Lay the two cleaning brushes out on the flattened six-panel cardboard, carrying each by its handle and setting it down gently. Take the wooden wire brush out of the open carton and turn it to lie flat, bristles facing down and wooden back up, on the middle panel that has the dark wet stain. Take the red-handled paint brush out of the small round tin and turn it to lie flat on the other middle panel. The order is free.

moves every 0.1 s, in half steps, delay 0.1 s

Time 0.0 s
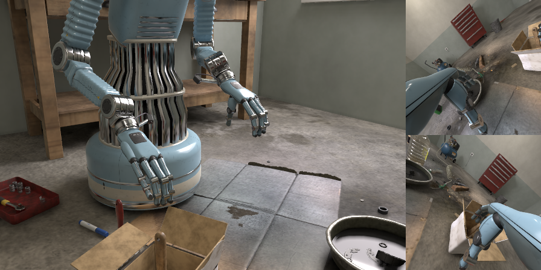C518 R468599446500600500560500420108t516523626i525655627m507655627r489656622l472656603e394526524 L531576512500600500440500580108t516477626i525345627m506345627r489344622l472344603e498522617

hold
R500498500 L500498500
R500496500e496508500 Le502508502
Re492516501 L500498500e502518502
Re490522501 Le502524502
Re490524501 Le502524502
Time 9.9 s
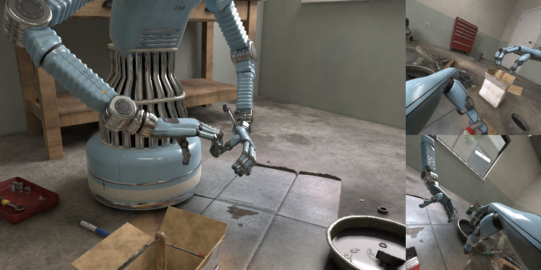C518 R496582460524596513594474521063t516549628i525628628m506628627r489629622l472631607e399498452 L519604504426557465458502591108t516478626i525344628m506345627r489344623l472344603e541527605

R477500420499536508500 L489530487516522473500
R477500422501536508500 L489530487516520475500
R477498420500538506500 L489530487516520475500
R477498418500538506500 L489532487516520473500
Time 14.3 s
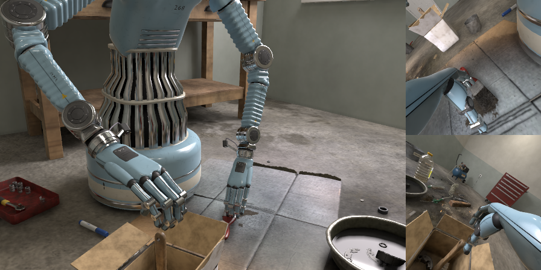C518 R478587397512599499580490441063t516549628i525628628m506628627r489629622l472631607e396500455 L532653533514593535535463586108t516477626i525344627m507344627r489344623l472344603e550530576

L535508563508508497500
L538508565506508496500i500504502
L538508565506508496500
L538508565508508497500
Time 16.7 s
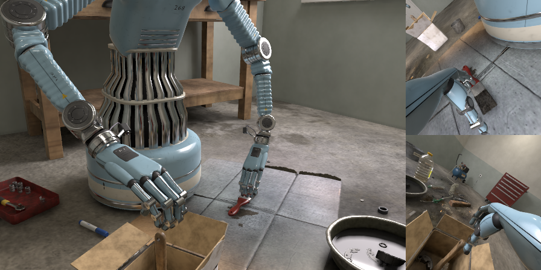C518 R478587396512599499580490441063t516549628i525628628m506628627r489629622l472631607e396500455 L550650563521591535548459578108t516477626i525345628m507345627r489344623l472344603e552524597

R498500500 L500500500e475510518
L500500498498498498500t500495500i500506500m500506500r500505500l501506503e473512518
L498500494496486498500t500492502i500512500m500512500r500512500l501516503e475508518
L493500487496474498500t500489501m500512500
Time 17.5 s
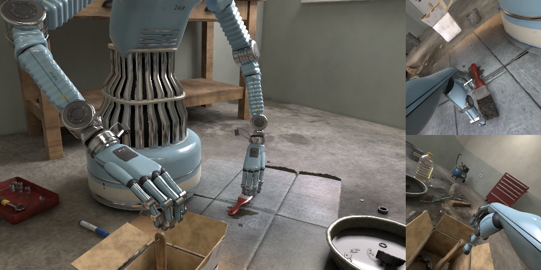C518 R478587396512599499580490441063t516549628i525628628m506628627r489629622l472631607e396500455 L547650559513593535524463590082t516463630i525364627m507364627r489363623l472367607e543527604

L489502483492466497500t500495498i500505500m500505500r500505500l500503500
L491500483494466497500t500495500i500505500m500505500r500505500l500501500
L489500483494466499500t499500500i500501500m500501500r500504500
L491500483494466499500t500495501i499506500m500504500
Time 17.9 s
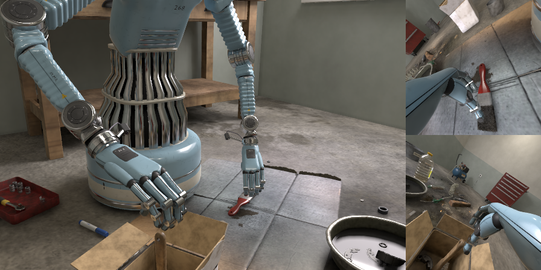C518 R478587396512599499580490441063t516549628i525628628m506628627r489629622l472631607e396500455 L545651555506594533497467594066t516455628i525373627m507373627r489371623l472371606e538528607

L491500483494466497500t500496500i500501500m500501500
L488500481494466497500i500501500
L488500481492466497500t500497499e460514501
L489500483492466499500t500496500e458514500
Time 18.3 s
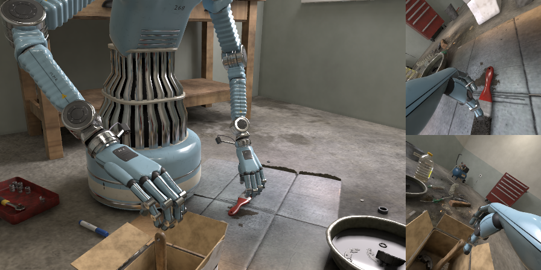C518 R478587396512599499580490441063t516549628i525628628m506628627r489629622l472631607e396500455 L542651551499596529472472592060t516452628i525375627m507375627r489374623l472371606e531531608

L491500483494466499500i500502500m500501500
L489500483494464497500t500492500i500506500m500503500
L489500485494464497500t500499500i500499500m499500500
L489500485494466497500m500499500
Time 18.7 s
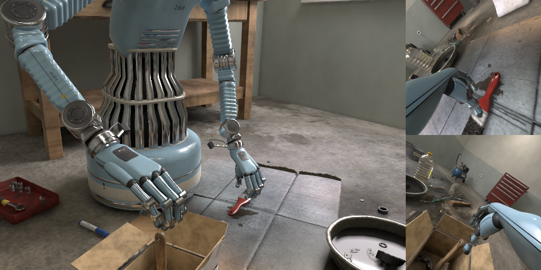C518 R478587396512599499580490441063t516549628i525628628m506628627r489629622l472631607e396500455 L539651547493597522447478582052t516445628i525379627m507376627r489374623l472371606e521534607

L489502485494466497500i500496500
L487502483494466499500
L486500481494466499500
L489500483494466497500e472512474
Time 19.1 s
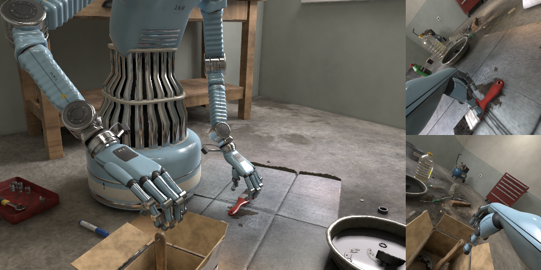C518 R478587396512599499580490441063t516549628i525628628m506628627r489629622l472631607e396500455 L537652543489598515427482566056t516447628i525375627m507375627r489374623l472371606e511537603

L491500485494470497500e480510474
L491500487496474498500
L493500493498484498500
hold
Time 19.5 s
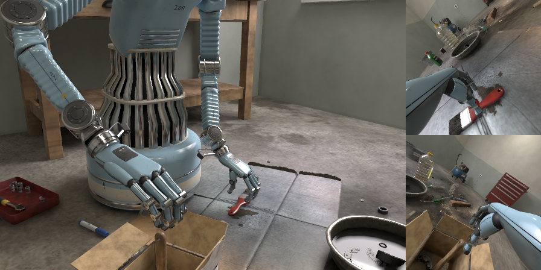C518 R478587396512599499580490441063t516549628i525628628m506628627r489629622l472631607e396500455 L535652540488599509414486548056t516447628i525375627m507375627r489374623l472371606e505540598

L500500498
L500500498500500500500
L500500500
hold
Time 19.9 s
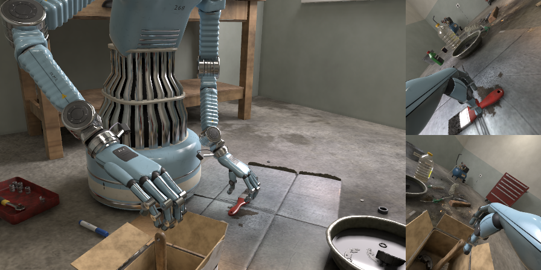C518 R478587396512599499580490441063t516549628i525628628m506628627r489629622l472631607e396500455 L534652539489599508413486548056t516447628i525375627m507375627r489374623l472371606e504540597

hold
hold
L502518502t500496500i500505500m500505500r500505500l500504500
L504538502498502500500
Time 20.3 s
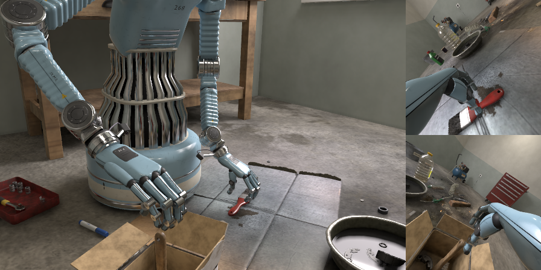C518 R478587396512599499580490441063t516549628i525628628m506628627r489629622l472631607e396500455 L535652539489599508413486548056t516447628i525375627m507375627r489374623l472371606e504540597

L502538500t500496500i500505500m500505500r500505500l500504500
L500532500t500496499i500505500m500505500r500505500l500505500
L498528498i500505500m500505500r500505500
L500524498t500496499i500505500m500505500r500505500l500505500
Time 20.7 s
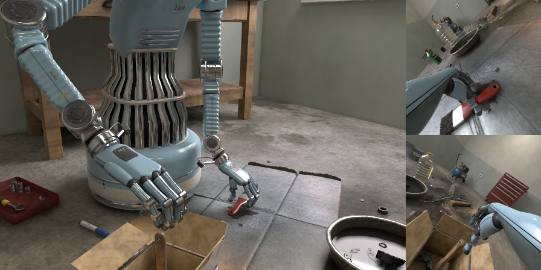C518 R478587396512599499580490441063t516549628i525628628m506628627r489629622l472631607e396500455 L535661540489599507414487549044t516442628i525382627m507382627r489381623l472377606e507542586

L502512500t500495499i500505500m500505500r500505500l500505500
Lt500495499i500505500m500505500r500505500l500505500
L498504502t500495499i500505500m500505500r500505500l500505500
Lt499495501i500505500m500505500r500505500l500505500
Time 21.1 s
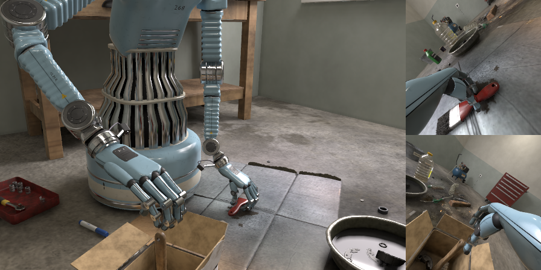C518 R478587396512599499580490441063t516549628i525628628m506628627r489629622l472631607e396500455 L536663539489599507413487548031t517435627i525387627m507388627r489387623l472383606e508543580

Lt499495501i500505501m500505500r500505500l500505500
Lt500495500i500505501m500505500r500505500l500505500
Lt500498501i500505501m500505500r500500499l500505500
Lt500501500i500500501m500505500l500505500
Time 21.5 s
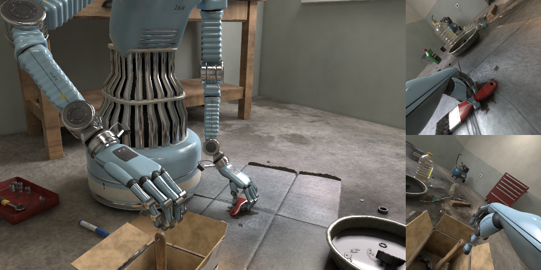C518 R478587396512599499580490441063t516549628i525628628m506628627r489629622l472631607e396500455 L536663539489599507413487548021t516430627i525392627m507394627r489392623l472389606e508543579

Lt500501500i500499500m500505500r500498500l500505500
L496502502t500497499i499502500m500500499r500501500l500504500
Lt501489498i499506499m500501499
Lt501484496i499510498m500502498r500502500
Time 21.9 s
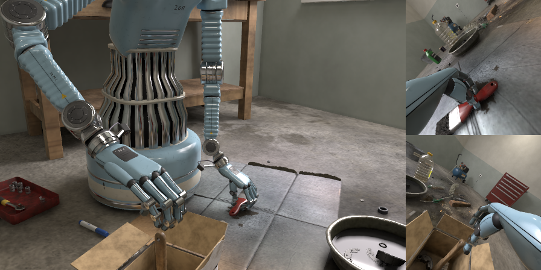C518 R478587396512599499580490441063t516549628i525628628m506628627r489629622l472631607e396500455 L535663539489599507413487548020t516430628i525392627m507396627r489391622l472395606e508543579

L496498502t501485496i499511498m500505499r500502500
L496480502t501485496i499514498m499509499r500503500l500504500
L502456502t502485493
L508438505500498500500t502484492
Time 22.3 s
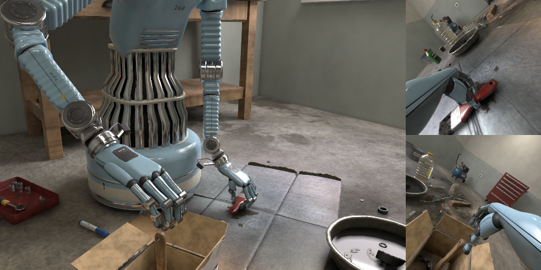C518 R478587396512599499580490441063t516549628i525628628m506628627r489629622l472631607e396500455 L535660540489599508414486548017t516429628i525394627m506396628r489392622l472398606e507542584

L517434513500496500500r500503499
L537444531498490502500
L556456551498482502500
L566470567498478502500
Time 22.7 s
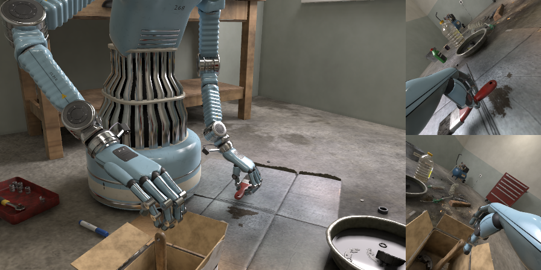C518 R478587396512599499580490441063t516549628i525628628m506628627r489629622l472631607e396500455 L541647544487599507411485543017t516428627i525394627m506397628r489393622l472400606e504538602

L568482573498476502500e523482540
L561496581498476502500e521486530
L551508586498476500500e512490521
L540520589500476502500
